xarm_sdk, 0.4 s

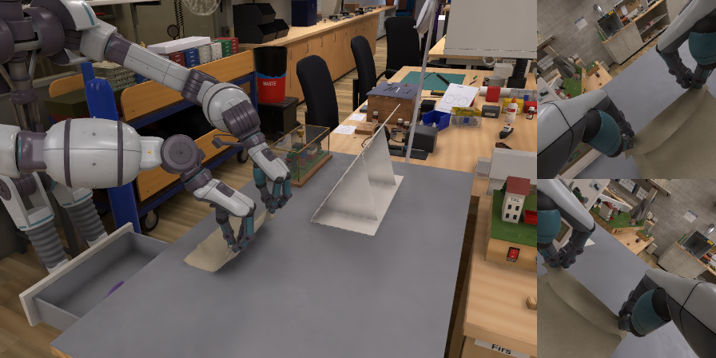R 833 -142 944, 0 0 -100, 99 15 0, 0, tips 22 44 155, 30 63 155, 6 60 154. L 834 49 945, 0 0 -100, -98 20 0, 0, tips 21 -49 153, 31 -64 155, 6 -60 154. Base. Camera 1278 -839 1506, -41 80 -44, 90 44 -3
right.set_servo_cartesian([833.1, -141.7, 944.3, 179.9, 0.2, 98.9])
right.set_gripper_position(0)
right.move_thumb(22.1, 44.5, 154.7)
right.move_index(30.1, 63.3, 155.1)
right.move_middle(5.9, 59.5, 154.0)
left.set_servo_cartesian([834.3, 49.1, 944.9, -180.0, -0.2, -101.4])
left.set_gripper_position(0)
left.move_thumb(20.7, -48.5, 153.5)
left.move_index(30.5, -63.9, 155.2)
left.move_middle(5.9, -60.0, 154.2)
base.move(0.0, 0.0, 0.0)

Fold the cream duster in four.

right.set_servo_cartesian([827.1, -141.7, 943.2, 179.9, 0.2, 98.9])
right.move_thumb(23.8, 72.2, 144.8)
right.move_index(28.7, 46.1, 148.4)
right.move_middle(6.8, 52.9, 150.9)
left.set_servo_cartesian([829.1, 49.9, 942.7, -180.0, -0.2, -101.4])
left.move_thumb(24.1, -72.1, 144.2)
left.move_index(28.6, -48.1, 148.2)
left.move_middle(6.6, -53.4, 150.7)
base.move(0.1, 0.0, 0.0)
